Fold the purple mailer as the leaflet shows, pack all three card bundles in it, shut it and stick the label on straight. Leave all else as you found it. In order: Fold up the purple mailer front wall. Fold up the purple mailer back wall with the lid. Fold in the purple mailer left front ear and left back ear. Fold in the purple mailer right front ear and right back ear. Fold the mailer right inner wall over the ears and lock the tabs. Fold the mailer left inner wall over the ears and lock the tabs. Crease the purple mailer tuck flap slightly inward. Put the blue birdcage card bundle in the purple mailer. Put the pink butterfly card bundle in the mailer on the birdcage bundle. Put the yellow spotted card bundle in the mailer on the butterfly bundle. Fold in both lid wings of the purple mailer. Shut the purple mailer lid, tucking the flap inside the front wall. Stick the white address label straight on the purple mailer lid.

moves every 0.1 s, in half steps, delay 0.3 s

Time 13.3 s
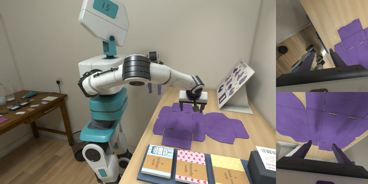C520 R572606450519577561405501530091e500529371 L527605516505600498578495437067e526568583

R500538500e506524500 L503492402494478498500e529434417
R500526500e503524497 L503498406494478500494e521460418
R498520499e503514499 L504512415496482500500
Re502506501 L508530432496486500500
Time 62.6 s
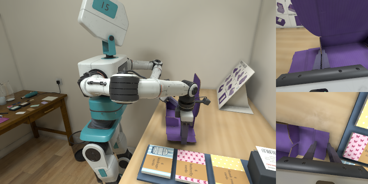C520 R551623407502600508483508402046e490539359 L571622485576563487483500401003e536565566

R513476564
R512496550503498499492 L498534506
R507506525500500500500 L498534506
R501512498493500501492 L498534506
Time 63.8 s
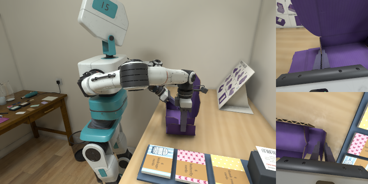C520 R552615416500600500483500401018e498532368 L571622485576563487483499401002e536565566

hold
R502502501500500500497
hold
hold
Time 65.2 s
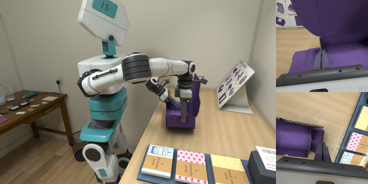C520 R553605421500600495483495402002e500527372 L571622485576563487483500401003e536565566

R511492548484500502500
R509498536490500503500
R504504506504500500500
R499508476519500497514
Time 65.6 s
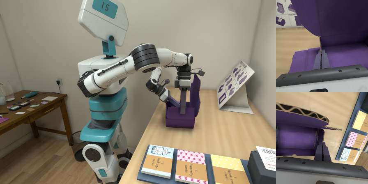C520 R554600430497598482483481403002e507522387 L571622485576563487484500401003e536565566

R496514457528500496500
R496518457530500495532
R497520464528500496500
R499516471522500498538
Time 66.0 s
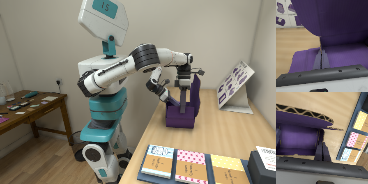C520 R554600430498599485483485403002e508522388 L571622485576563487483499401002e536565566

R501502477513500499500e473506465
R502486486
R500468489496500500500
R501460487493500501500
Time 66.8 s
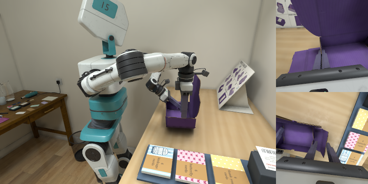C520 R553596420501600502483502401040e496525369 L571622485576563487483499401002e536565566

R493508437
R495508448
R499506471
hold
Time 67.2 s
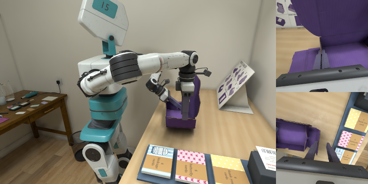C520 R551594411501600500483500401040e492525365 L571622485576563487483499401002e536565566

R503502499
hold
R504506502
R505522504e505500504
R505538509e509504506
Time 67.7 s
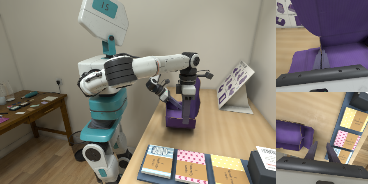C520 R550595404500600500483500401040e488527361 L571622485576563487483499401002e536565566

R506536513
R506528517
R509514532
R511502548
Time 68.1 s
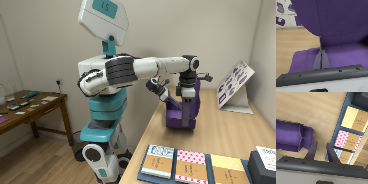C520 R550599405500600500483500401040e489527362 L571622485576563487483499401002e536565566

R515496560
R514494566499500502506
R515494564
R513496557500500500517e526488537
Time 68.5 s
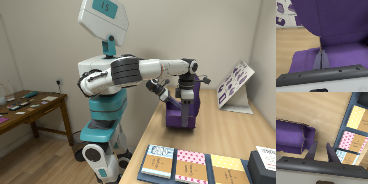C520 R551602410500600500483500401040e493528365 L571622485576563487483499401002e536565566

R513502553e523490533
R512512550502500501513e524498531
R511526543
R511538537500500500492
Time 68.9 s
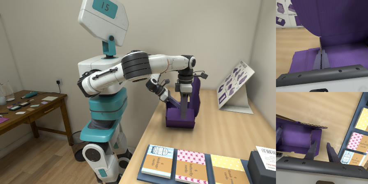C520 R553600425500600499483499401052e500525374 L571622485576563487483500401002e536565566

R508546529
R506550522502500501471
R504554510
R503552497500500500472
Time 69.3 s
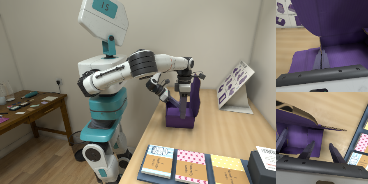C520 R555605435500600499483499401064e506526380 L571622485576563487483500401002e536565566

R501536487
R499526491502500501478
hold
R500520494
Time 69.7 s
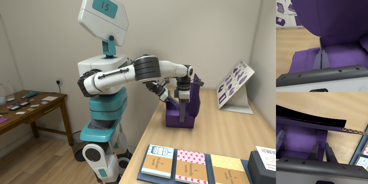C520 R556615436500600499483499401021e508531382 L571622485576563487483499401003e536565566

R500518494
hold
hold
hold
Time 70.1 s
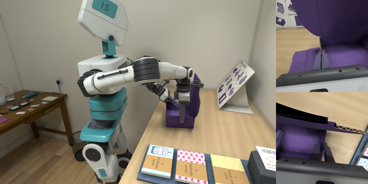C520 R555616436501600500483501401016e508532380 L571622485576563487483499401003e536565566

hold
hold
hold
hold
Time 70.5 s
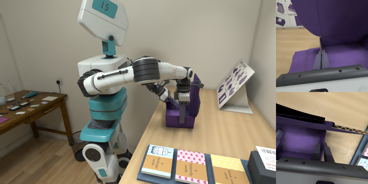C520 R555616436501600501483501401014e508532380 L571622485577563487483499401003e536565566

hold
L498526506
L498518506
L498510506
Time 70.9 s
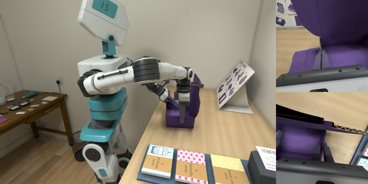C520 R555616436501600500483501401013e508532380 L571622485577563487483499401003e536565566

L498502504502498505523
hold
L500502504500500504500
hold
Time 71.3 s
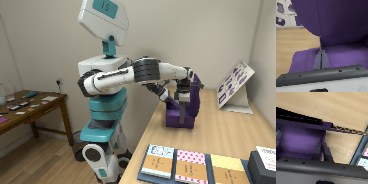C520 R555616435501600500483500401012e507532380 L571622485577563487483500401002e536565566

L502498501
L503474499
L503448499
L501430498499500502500
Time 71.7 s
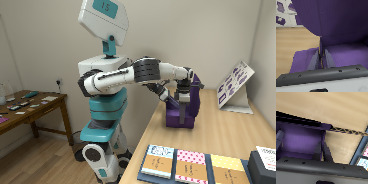C520 R555616435500600500483500401010e508532380 L571622486576564487484500401025e536564567

L499426493497500503497
L489444478489500511500
L482468465480502518500
L479488457474504522500
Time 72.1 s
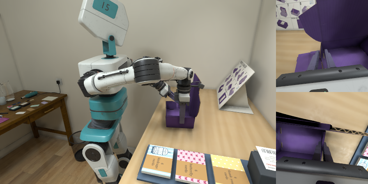C520 R555617435500600500483500401009e508532380 L571614486575565487484499401025e536558567

L479502455473504524494
L478504454473504524500
L476504453473504524497
L476504453473504524500
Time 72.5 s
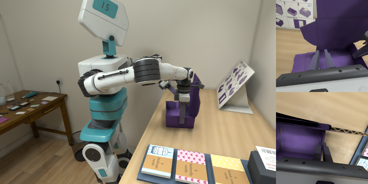C520 R555617435500600500483500401008e508532380 L567603479567571477483484403022e536555568

L476502453473504524497
L476500453473504524500
L476500453473504524500
L476500453473504524500
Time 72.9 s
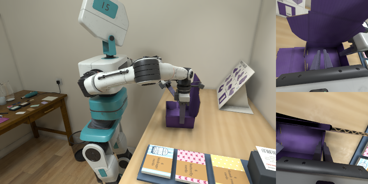C520 R555617435500600500483500401008e508532380 L561604469552575461486462409013e535558570

L476500453473504524497
L477500456473504524500
L475500455473504524495
L478498454473502524500
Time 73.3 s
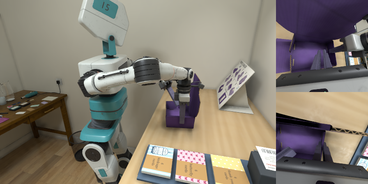C520 R555617435500600500483500401008e508532380 L556603458537574444492442419010e534564570

L476496453475502524500
L478498452478504521500
L481504451481504514500
L488508456488500508500
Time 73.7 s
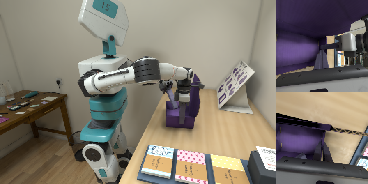C520 R555617435500600500483500401008e508532380 L550603448523567429503427432000e533570570

L492508467497500503500
L499506482
hold
hold
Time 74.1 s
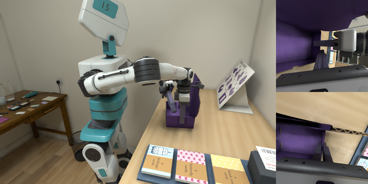C520 R555617435500600500483500401008e508532380 L546603438514559420511419442000e533577566

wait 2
L499500502
hold
L499500502
hold
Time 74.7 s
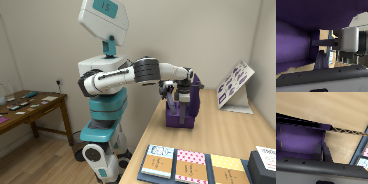C520 R555617435500600500483500401008e508532380 L545604436514559420511419442000e534577563

hold
R502516501500500500506 L502510501
R502522501 L502518501
R502528501 L503520503
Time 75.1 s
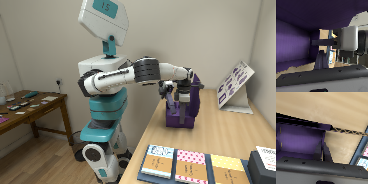C520 R555617435500600500483500401008e508532380 L545603436514559420511419442000e534577564

R502534501 L503522503
R502542501 L505528504
R501534503502500501506 L504534506
R499528502 L504540506
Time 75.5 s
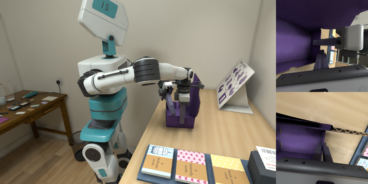C520 R555617435500600500483500401008e508532380 L545605436514558420510419443000e533578564

L505546509e497506503
L505548509e498506499
Le500506496
hold
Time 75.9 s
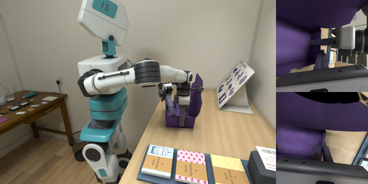C520 R556621435501600499483500401009e508534380 L545606436515555418509417445000e532580566

hold
hold
hold
L505552509
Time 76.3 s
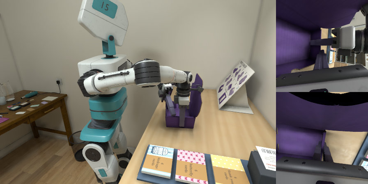C520 R556621435501600500483500401009e508534380 L545606436515554417509416447000e532580567

L505556509
hold
hold
hold
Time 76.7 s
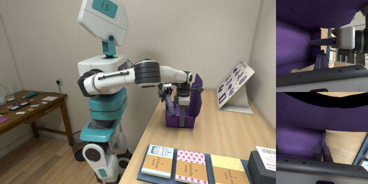C520 R556621435501600500483500401009e508534380 L545606436515554417508416447000e531580567

hold
hold
hold
hold
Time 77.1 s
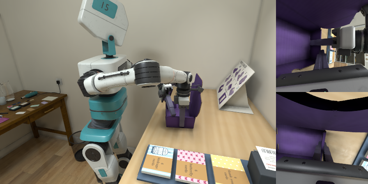C520 R556621435501600500483500401009e509534380 L545606436515553417508415447000e531581567

hold
L505554509
hold
R500512500501500503492 L506544507
